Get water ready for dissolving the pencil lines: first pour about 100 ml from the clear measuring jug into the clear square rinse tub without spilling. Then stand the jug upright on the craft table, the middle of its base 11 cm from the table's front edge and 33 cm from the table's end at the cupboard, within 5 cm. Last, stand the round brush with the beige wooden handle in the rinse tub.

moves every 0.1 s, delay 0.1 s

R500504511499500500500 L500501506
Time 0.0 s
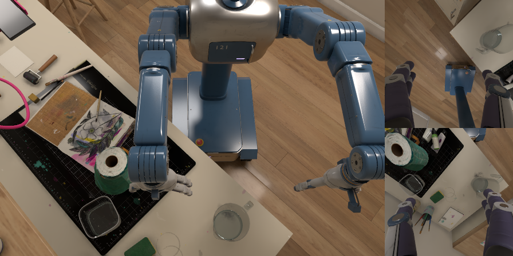C566 R479695289500600501600500501126t500425646i512574647m488574647e478653372 L592704291500600499400500499126t500575645i512426647m488426647e591648378

R496503511497501502500 L500502506
R491506511498503504500 L500502507
R479511508497506509500
R466515505495509514500
R455517505493510519500
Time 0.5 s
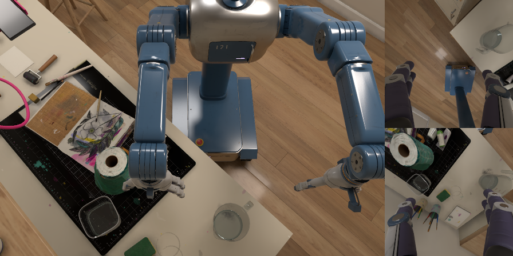C566 R472698289490599497599509494126t500425646i512574647m488574647e478649375 L592704291500600499400500499126t500575645i512426647m488426647e591648378

R448517507491509523500
R444516509488505526500
R446516512486499528500
R461518516486490524500
R479523520487481518500
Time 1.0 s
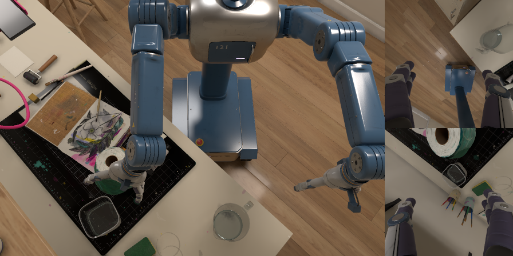C566 R444708292449583479586548481126t500425646i512574647m488574647e475638386 L592704291500600499400500499126t500575645i512426647m488426647e591648378

R498527525490476511500
R514528528494476504500
R518523524498481500500
R514515517500488498500
R507508510501494499500
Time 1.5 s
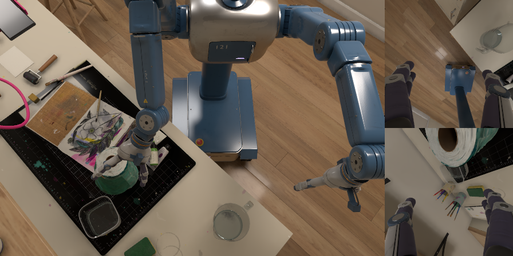C566 R447721303454573449582557507126t500425646i512574647m488574647e471628401 L592704292500600499400500499126t500575645i512426647m488426647e591648378

R501503505
hold
hold
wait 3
R499499503
R499499504
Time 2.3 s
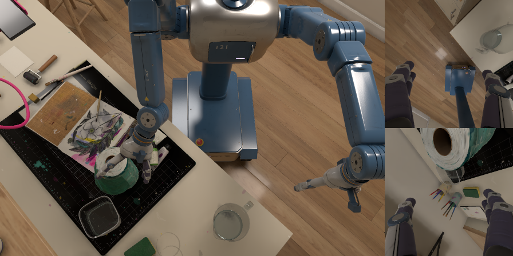C566 R448723304456573448582556510126t500425646i512574647m488574647e471627402 L592704291500600499400500499126t500575645i512426647m488426647e591648378

hold
hold
R499499502
R500500502499500499500
R502502500498501497500
R505505497497502494500
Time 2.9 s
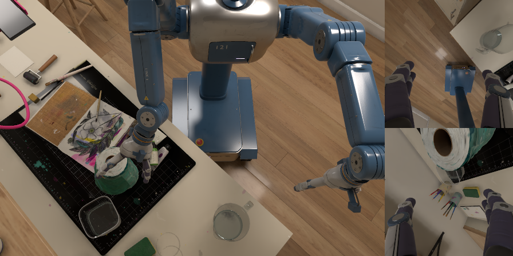C566 R448723304457573448583556509126t500425646i512574647m488574647e470627403 L592704291500600499400500499126t500575645i512426647m488426647e591648378

R509509494495504490500
R512513491493506486500
R516517489492507482500
R521521488492509477500
R525523487491512473500
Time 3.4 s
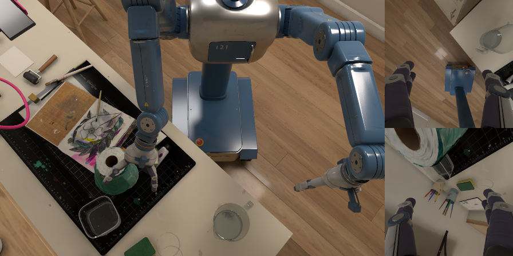C566 R454728299468576444593537497126t500425646i512574647m488574647e470630398 L592704291500600499400500499126t500575645i512426647m488426647e591648378

R528525487491513470500
R531527489493514466500
R534528490495516462500
R535527491496517460500
R537524492498518459500
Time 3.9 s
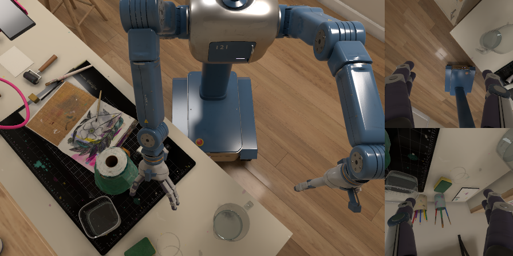C566 R471741290499579439592478469126t500425646i512574647m488574647e470637388 L592704291500600499400500499126t500575645i512426647m488426647e591648378

R538522494500518456500
R538520496504518455500
R535516497507517455500
R533514499509516455500
R531511500512514456500
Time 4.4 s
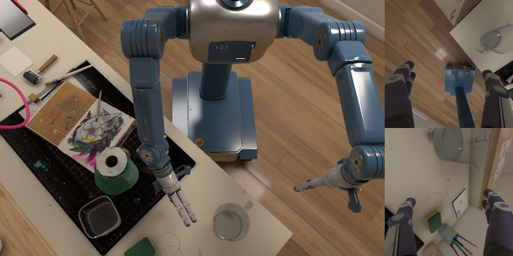C566 R492751283536567435534426442126t500425646i512574647m488574647e469648377 L592704291500600499400500499126t500575645i512426647m488426647e591648378

R528508502514512457500
R525506505516511459500
R521504506516509462500
R517502507516507466500
R514500507515505469500
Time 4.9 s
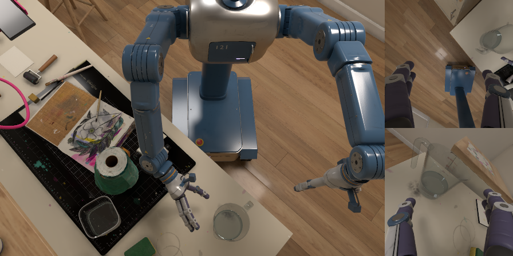C566 R508755284567542439460451422126t500425646i512574647m488574647e468662367 L592704291500600499400500499126t500575645i512426647m488426647e591648378

R512500507514503473500
R509500507513502477500
R506499506511501481500
R504499505508501486500
R503499504505501491500
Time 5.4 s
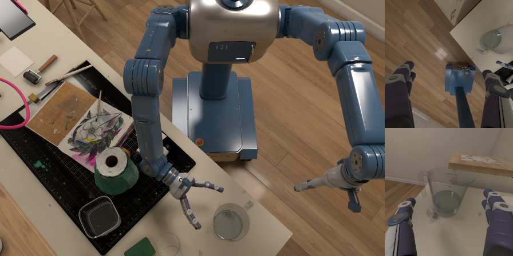C566 R513755286578525443444491418126t500425646i512574647m488574647e468669364 L592704291500600499400500499126t500575645i512426647m488426647e591648378

R502499504503500495500
hold
hold
R503502498
R508507494t500501500i500499500m500499500
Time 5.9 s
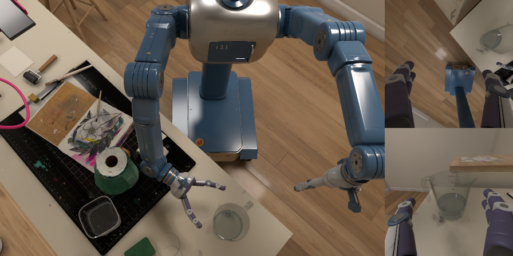C566 R514755287580521444443500418126t500425646i512574647m488574647e468671363 L592704291500600499400500499126t500575645i512426647m488426647e591648378

R516514488
R522518484
R526518483
R526515484t500501500
R520510489i500499500m500499500
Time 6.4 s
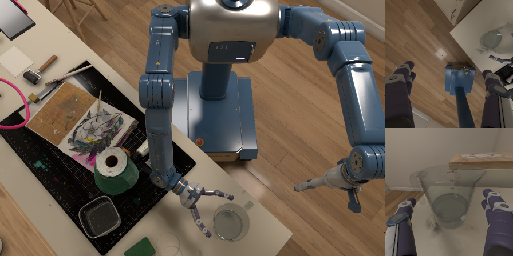C566 R524763279581521445443500418126t500426646i512573647m488573647e476681359 L592704291500600499400500499126t500575645i512426647m488426647e591648378

R514506494
R507501498
hold
hold
Rt500505500m500495500
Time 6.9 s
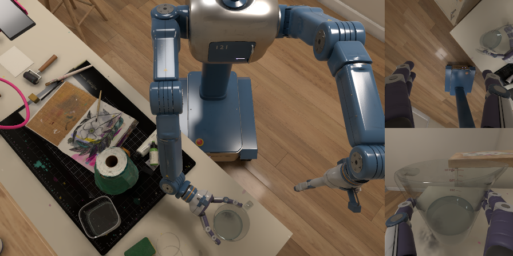C566 R530766274580521444443500418126t500427646i512573646m488572647e481687358 L592704291500600499400500499126t500575645i512426647m488426647e591648378

Rt500512500m500489500
Rm500489500
Rt500509499m500502499
Rt500501500m500499500
Rt500508503i500489503m500488502
Rt500521504i500478505m500475503
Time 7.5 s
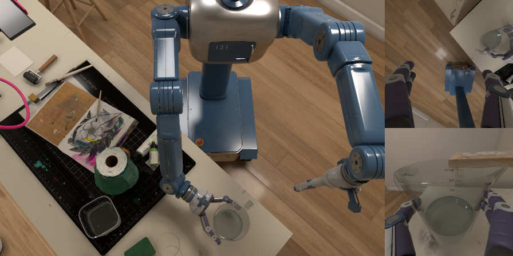C566 R530767274580521444443500418114t500438645i512572647m488567646e481687358 L592704291500600499400500499126t500575645i512426647m488426647e591648378

Rt500533502i500471505m500469503
Rt500534501i500477504
Rt500536499i500477503m500470501
hold
hold
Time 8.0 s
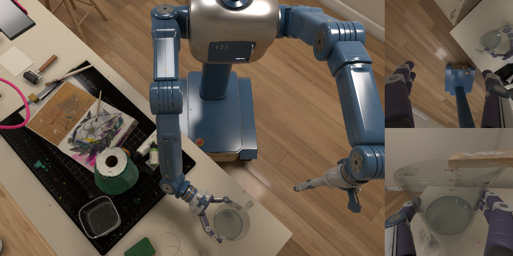C566 R530766274580521444443500418108t500438647i512565648m488562647e481687358 L592704291500600499400500499126t500575645i512426647m488426647e591648378

hold
hold
hold
hold
R502498503
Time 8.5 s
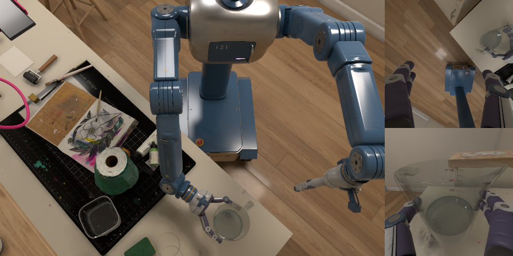C566 R530767274580521444443500418108t500439647i512566647m488563647e481687358 L592704291500600499400500499126t500575645i512426647m488426647e591648378

hold
R501498503t500534500m500468502
hold
hold
R500494503
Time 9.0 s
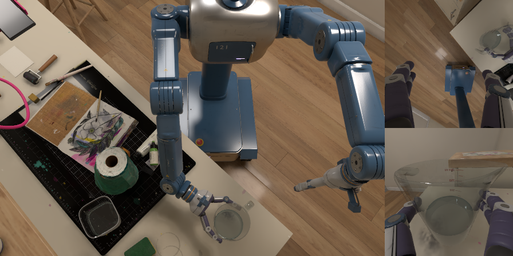C566 R530766274580521444443500418108t500439647i512566647m488563647e482687358 L592704291500600499400500499126t500575645i512426647m488426647e591648378

R498490503500501500500
R492483502499504500500
R484478501499508499500
R473477499500513499500
R464480497501517498500
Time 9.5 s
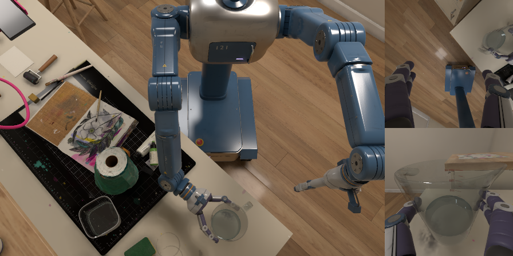C566 R526761274576521439437500422108t500439647i512566648m488563647e480681360 L592704291500600499400500499126t500575645i512426647m488426647e591648378

R456483494501522497500
R452486493502524496500
R450487493502525494500
R451488493501525492500
R453489493500524491500
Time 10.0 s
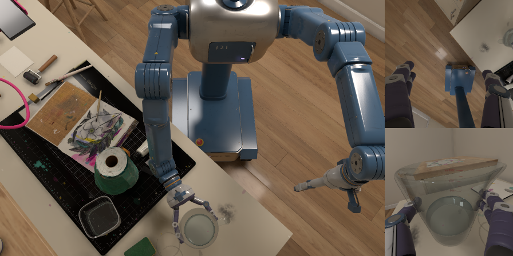C566 R501753269547519414412507453108t500439647i512566648m488563647e474670363 L592704291500600499400500499126t500575645i512426647m488426647e591648378

R454490493500524489500
R455489493499524487500
R459488494497522486500
R460488495495521484500
R460488496494521483500
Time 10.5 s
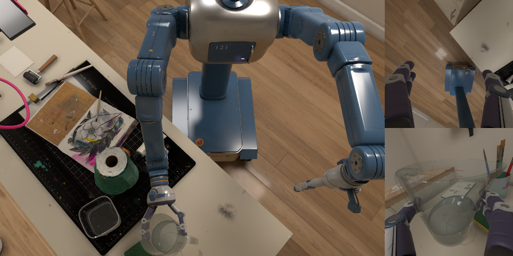C566 R476749264510513401404527494108t500439647i512566648m488563647e470668364 L592704291500600499400500499126t500575645i512426647m488426647e591648378

R462489497493520484500
R463490498492519484500
R466493499491518486500
R470494499491516488500
R475495500493513491500
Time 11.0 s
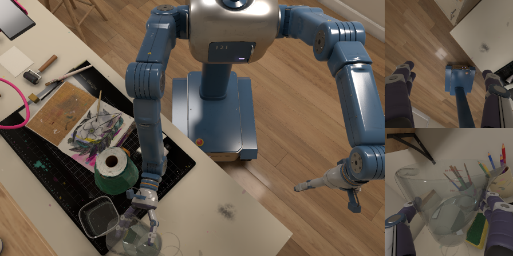C566 R454745262476502403419555521108t500439647i512566647m488563647e469672363 L592704291500600499400500499126t500575645i512426647m488426647e591648378

R479496501494510494500
R486496502496507496500
R492497502497505497500
R497497502
hold
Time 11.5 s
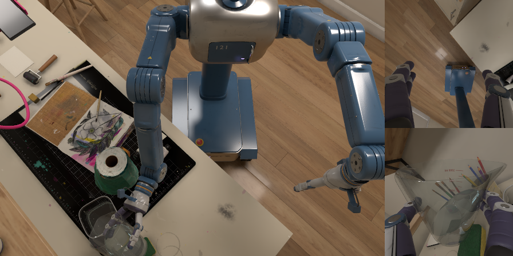C566 R444744261460498408431566529108t500439647i512566647m488563647e469675362 L592704291500600499400500499126t500575645i512426647m488426647e591648378

hold
hold
hold
R499496503i500478503m500467501
hold
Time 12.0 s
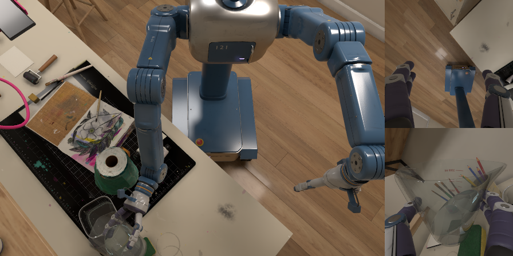C566 R444744261460498409431566529108t500439647i512566647m488563647e469675362 L592704291500600499400500499126t500575645i512426647m488426647e591648378

hold
hold
R499498504497500497500
R497498505494500494500
R496498506492500492500
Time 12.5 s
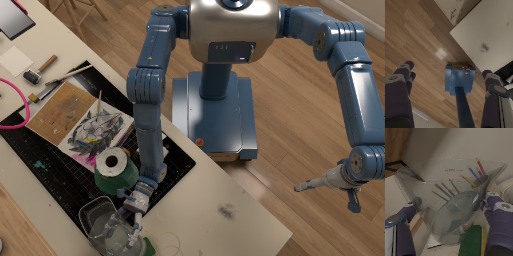C566 R444744261460497409432568528108t500439647i512566647m488563647e468675362 L592704291500600499400500499126t500575645i512426647m488426647e591648378

R496497506492500492500
R496497506493501493500
R496497506493501493500
R497498505493500494500
R498498504494500494500
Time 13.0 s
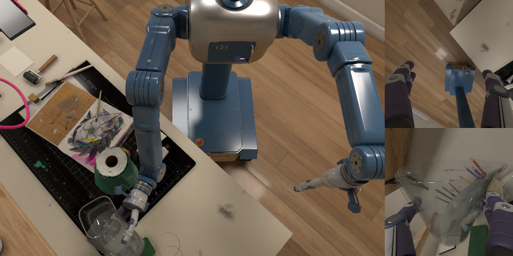C566 R442744263458491410442580518108t500439647i512566647m488563647e467678361 L592704291500600499400500499126t500575645i512426647m488426647e591648378

R498497504494500494500
R499497504494500495500
R499497504495500495500
R499498504496500495500
hold
